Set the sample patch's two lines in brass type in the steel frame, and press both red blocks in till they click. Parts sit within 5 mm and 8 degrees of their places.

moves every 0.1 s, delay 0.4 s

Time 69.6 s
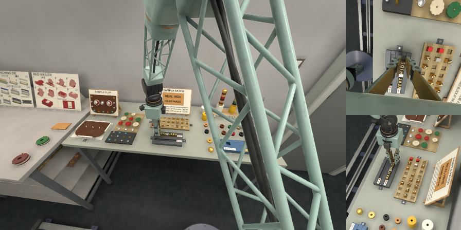C540 R472654384500600500511500599023e504476321

R500491500
R504486502
R510484507
R521488516
R534494525
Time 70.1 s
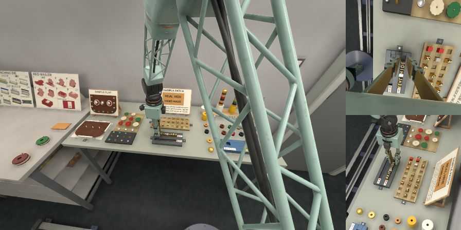C540 R472654384500600500511500599027e505475321

R544500531
R547501533
R547500534
R547500534
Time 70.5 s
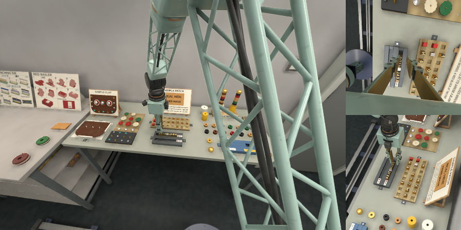C540 R477648389500600500511500599027e509473320

R545501533
R543502530
R533504523
R520506513
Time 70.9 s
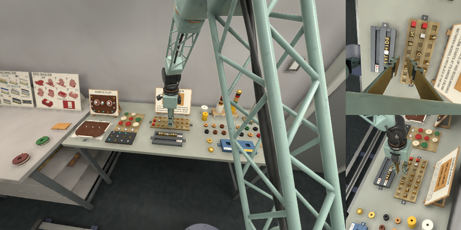C540 R496648402499600499511501599027e519475327

R507506506
R502504502
R499502500
hold
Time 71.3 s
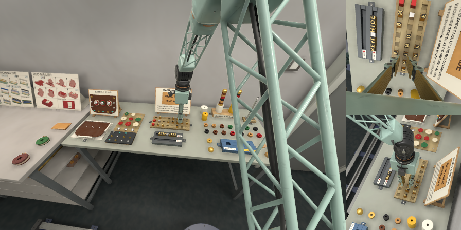C540 R512649413499600499511501599027e529478334

hold
hold
R500506500
R500512500
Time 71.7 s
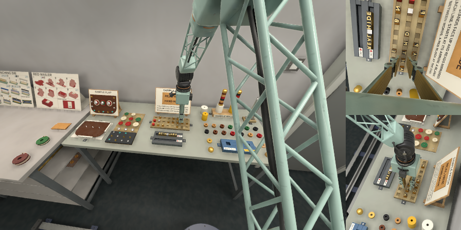C540 R513651413500600500511500599027e529479335

R500514500
R500509500
hold
hold
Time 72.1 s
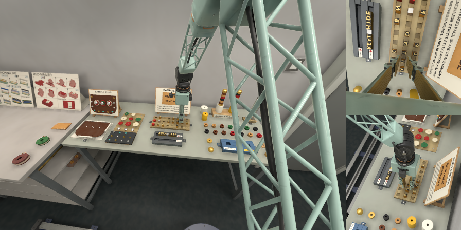C540 R513652413500600500511500599027e529480336

hold
R500500500500500500487
hold
hold
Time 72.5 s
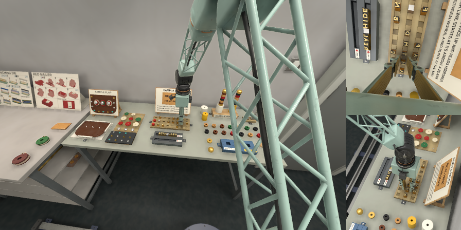C540 R513655413500600500511500599027e528482338

hold
hold
hold
R500497500
R500490500
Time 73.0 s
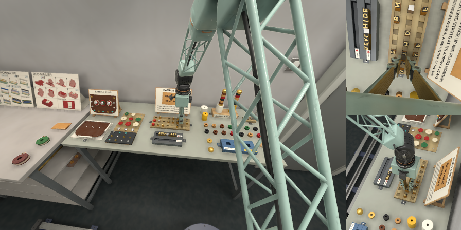C540 R513655413500600500511500599016e528482338

R499482496
R497475490
R492477478
R487487464
R484497455
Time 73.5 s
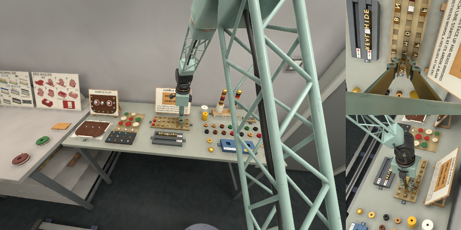C540 R513653413500600500511500599016e529481337

R483500452
R483499452
R483499452
R484501453
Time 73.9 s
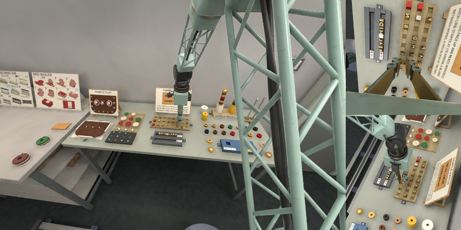C540 R509646403500600501511499599016e528474327

R485502456
R488503466
R494504481
R498505493
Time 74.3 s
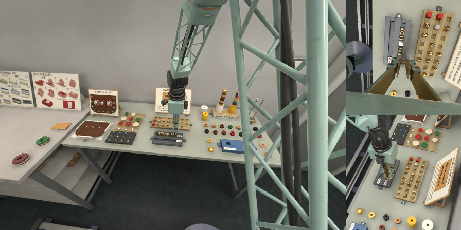C540 R502646383501600502511498599016e524467316

R499504499
R500502500
hold
hold
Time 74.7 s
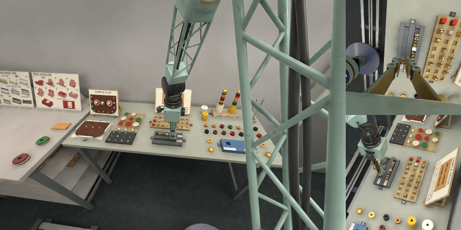C540 R498647371501600501511498599016e521464309

hold
R499505500
R499510500
R499514500
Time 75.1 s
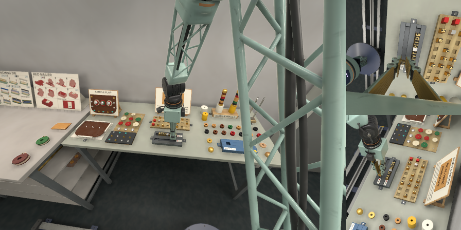C540 R498648371500600500511500599016e521464311

R500513500
R501510500
R502506500
R502502500
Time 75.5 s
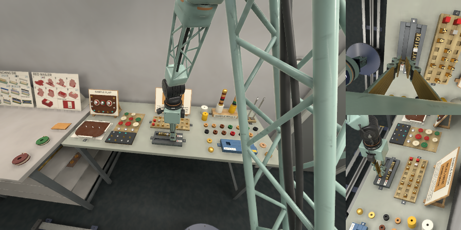C540 R498651371500600500511500599016e520465312

R501501500
hold
hold
R500500500500500500511
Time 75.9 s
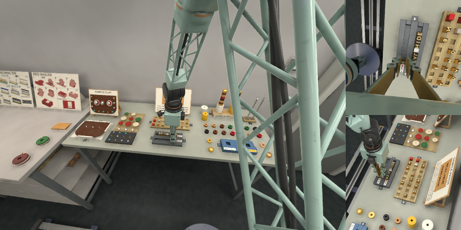C540 R498654371500600500511500599016e519468315

hold
hold
hold
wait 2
R500497500
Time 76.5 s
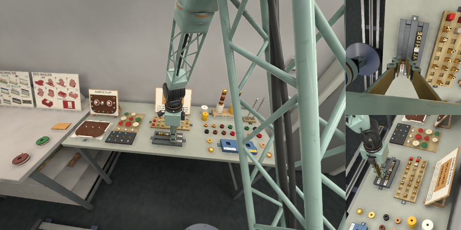C540 R498654371500600500511500599019e519468316

R500491500
R502486503
R506485510
R513489522
R519494535
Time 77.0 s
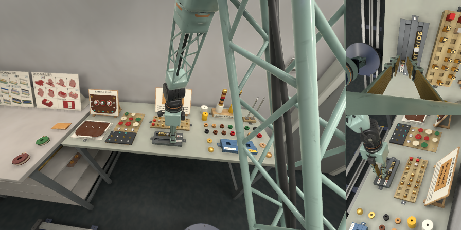C540 R498654371500600500511500599027e519468315

R524499545
R526501548
R527501548
R527501547
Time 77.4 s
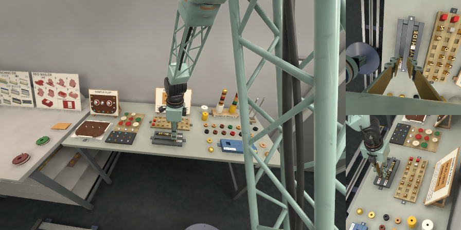C540 R501648375500600500511500599027e522466313

R526502546
R524502543
R519504534
R511506520
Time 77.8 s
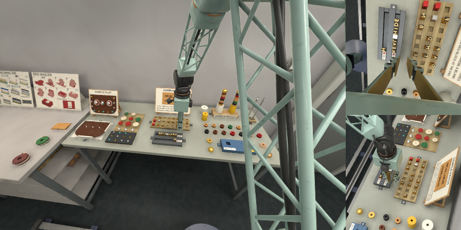C540 R511648394499600498511502599027e528471324

R504506508
hold
R500502500
hold
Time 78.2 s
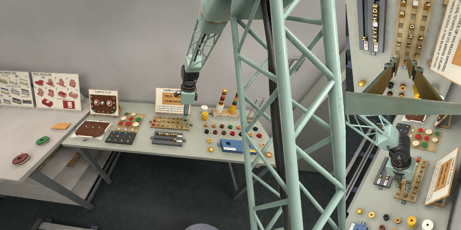C540 R520649410499600498511502599027e534477333

hold
hold
R500507499
R500513499
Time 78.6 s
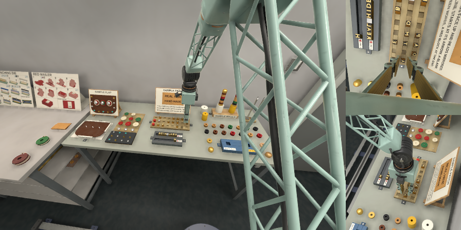C540 R522650413500600499511501599027e534478335

R500514500
R500508500
hold
hold
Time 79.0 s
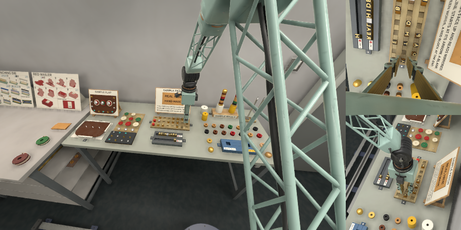C540 R522651413500600500511500599027e534479335

hold
R500500501500500500487
hold
hold
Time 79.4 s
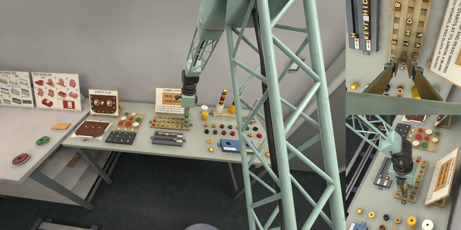C540 R522655412500600500511500599027e534481337

hold
hold
hold
R500497500
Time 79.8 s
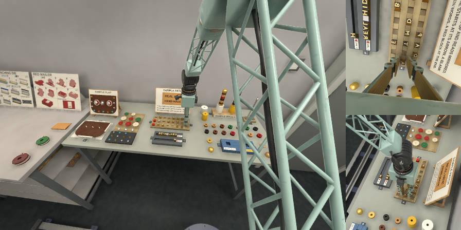C540 R522655412500600500511500599023e534481337

R500490500
R498482496
R493475489
R485478477
R477487466
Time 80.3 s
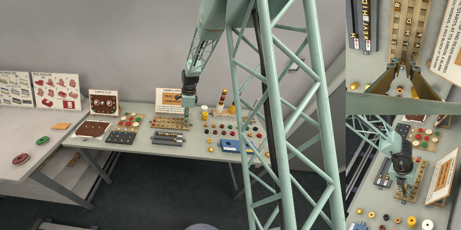C540 R522655412500600500511500599016e534480337

R472496457
R469499454
R469500453
R469500452
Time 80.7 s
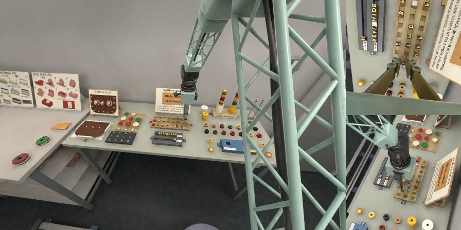C540 R519647408500600500511500599016e533475330

R471501454
R472501458
R478504467
R487505480
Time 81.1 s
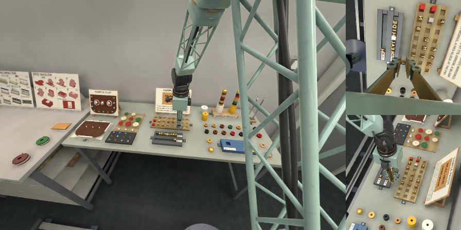C540 R507646390501600501511499599016e526468319

R496505492
R499504499
hold
hold
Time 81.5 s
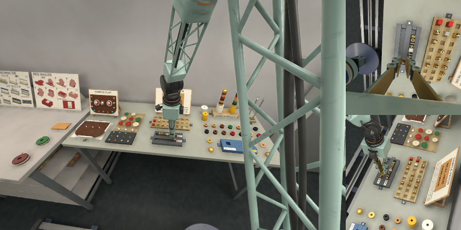C540 R496646373501600502511498599016e520464310

hold
R499505500
R499511500
R499514500
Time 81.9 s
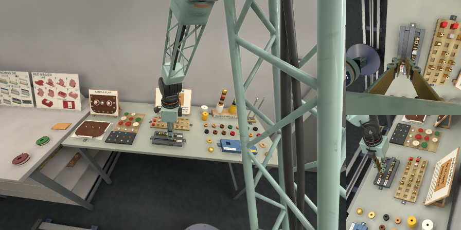C540 R494648371500600500511500599016e519465311

R499513500
R500510500
R502507500
hold
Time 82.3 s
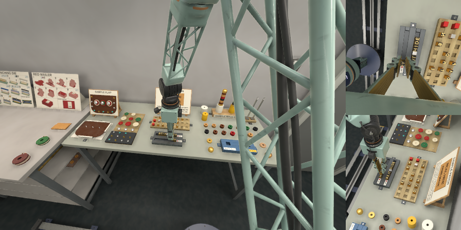C540 R494650371500600500511500599016e518466312

hold
R501500500500500500497
hold
hold
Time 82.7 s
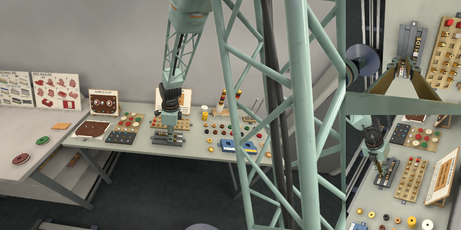C540 R494654371500600499511500599016e517468316

hold
hold
hold
R500500500500500500511
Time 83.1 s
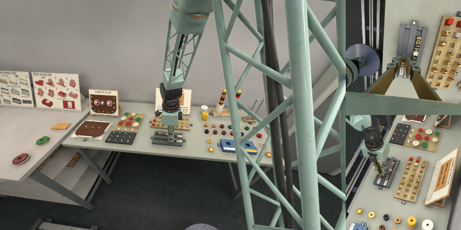C540 R495654371500600500511500599016e517468316

hold
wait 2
R500497500
R500491500
R497486503
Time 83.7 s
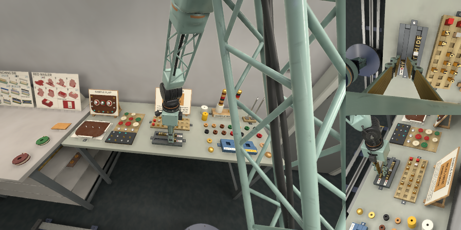C540 R495654371500600500511500599027e517468316

R493485509
R485489519500500500500
R477495531
R471500539
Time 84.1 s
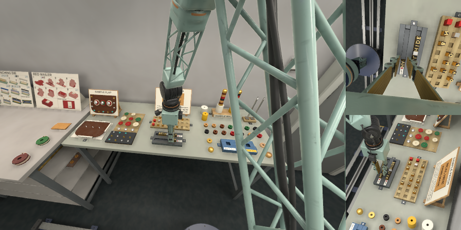C540 R495652371500600500511500599027e518467315

R469501542
R469500541
R469500542
R469502541
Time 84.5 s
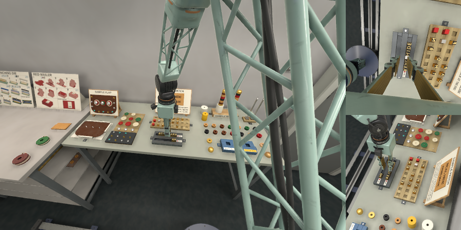C540 R488648381500600500511500599027e516468315

R472503537
R478504529
R487506517
R495506507
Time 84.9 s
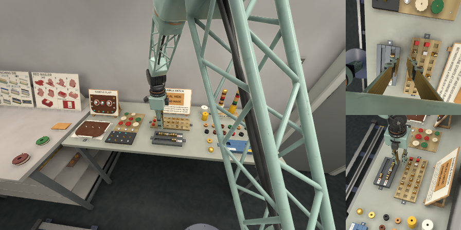C540 R475648398501600498511502599027e509476324

R499504502
hold
R500501499
hold
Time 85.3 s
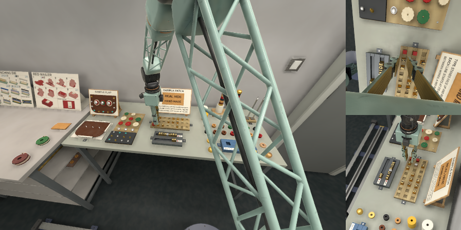C540 R467650408501600498511502599027e503484332

hold
hold
R501506500
R501512500
